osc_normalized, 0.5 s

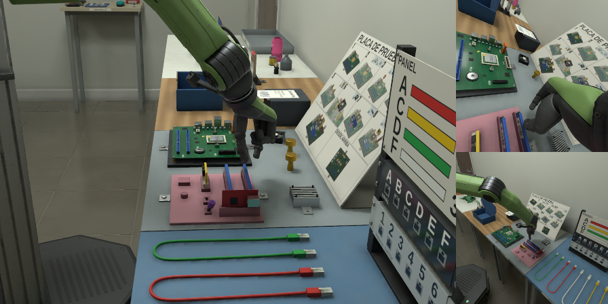R 347 -595 864, -3 -7 -100, 91 41 -6, 12, tips 15 27 124, 15 66 126, 7 43 74, -10 40 66. Base. Camera -118 -1432 1273, 41 83 -39, 90 -43 2

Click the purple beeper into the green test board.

[-0.527, -0.431, 0.223, -0.083, -0.115, 0.540, 0.74, 0.000, 0.000, 0.000, 0.000, 0.000, 0.000, 0.000, 0.000, 0.000, 0.000, 0.000, 0.000, 0.000, 0.000, 0.000]
